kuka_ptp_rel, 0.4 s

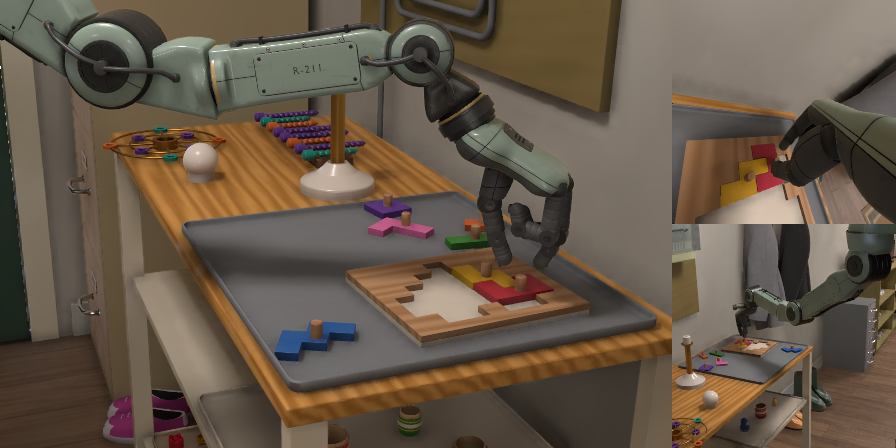R joints 41 51 49 -6 -62 10, 691 -528 64, 1 0 -100, 64 -77 1, 11, tips 19 35 149, 21 77 151, 8 53 88, -13 48 79. Torso joints 547. Camera -84 -1263 478, 54 77 -34, 82 -57 1

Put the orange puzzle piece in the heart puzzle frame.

PTP_REL {A1 -7.14, A2 -1.24, A3 3.19, A4 -4.91, A5 -3.30, A6 8.30}
GRIP(10.5)
SET_middle({middle_x 0.0, middle_y 0.0, middle_z 1.3})
